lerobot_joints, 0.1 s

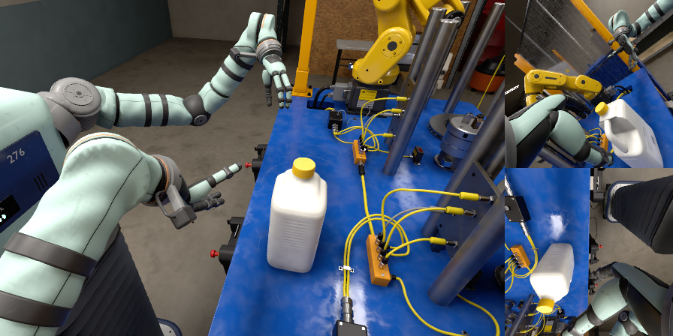R joints 82 42 -48 111 -120 77 27, 471 57 1217, 64 76 -15, -39 15 -91, 81, tips 13 -10 103, 18 89 104, 3 90 105. L joints 55 49 20 80 137 -135 18, 510 354 1235, 16 -32 -93, -51 78 -36, 68, tips 13 1 104, 18 -80 105, 3 -80 105. Torso joints 304. Camera 581 -273 1521, -16 78 -61, 98 21 2
{"right_j1.pos": 82.0, "right_j2.pos": 42.4, "right_j3.pos": -47.6, "right_j4.pos": 111.0, "right_j5.pos": -120.2, "right_j6.pos": 76.7, "right_j7.pos": 26.9, "right_grip.pos": 100, "right_thumb_x.pos": 12.6, "right_thumb_y.pos": -10.4, "right_thumb_z.pos": 103.3, "right_index_x.pos": 17.8, "right_index_y.pos": 89.0, "right_index_z.pos": 104.3, "right_middle_x.pos": 3.4, "right_middle_y.pos": 89.6, "right_middle_z.pos": 105.3, "left_j1.pos": 54.6, "left_j2.pos": 49.4, "left_j3.pos": 20.0, "left_j4.pos": 80.1, "left_j5.pos": 137.2, "left_j6.pos": -135.0, "left_j7.pos": 17.6, "left_grip.pos": 85, "left_thumb_x.pos": 12.8, "left_thumb_y.pos": 0.9, "left_thumb_z.pos": 104.2, "left_index_x.pos": 17.7, "left_index_y.pos": -79.7, "left_index_z.pos": 105.3, "left_middle_x.pos": 3.5, "left_middle_y.pos": -79.9, "left_middle_z.pos": 105.2, "t1.pos": 304.2}

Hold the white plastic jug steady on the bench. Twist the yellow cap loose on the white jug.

{"right_j1.pos": 74.5, "right_j2.pos": 39.0, "right_j3.pos": -44.3, "right_j4.pos": 109.3, "right_j5.pos": -118.8, "right_j6.pos": 73.0, "right_j7.pos": 35.1, "right_grip.pos": 100, "right_thumb_x.pos": 12.6, "right_thumb_y.pos": -10.3, "right_thumb_z.pos": 103.3, "right_index_x.pos": 17.8, "right_index_y.pos": 89.0, "right_index_z.pos": 104.3, "right_middle_x.pos": 3.4, "right_middle_y.pos": 89.6, "right_middle_z.pos": 105.3, "left_j1.pos": 59.7, "left_j2.pos": 45.6, "left_j3.pos": 15.7, "left_j4.pos": 76.7, "left_j5.pos": 138.1, "left_j6.pos": -139.3, "left_j7.pos": 8.6, "left_grip.pos": 85, "left_thumb_x.pos": 12.9, "left_thumb_y.pos": 1.2, "left_thumb_z.pos": 104.2, "left_index_x.pos": 17.7, "left_index_y.pos": -80.1, "left_index_z.pos": 105.0, "left_middle_x.pos": 3.6, "left_middle_y.pos": -80.1, "left_middle_z.pos": 105.2, "t1.pos": 305.2}
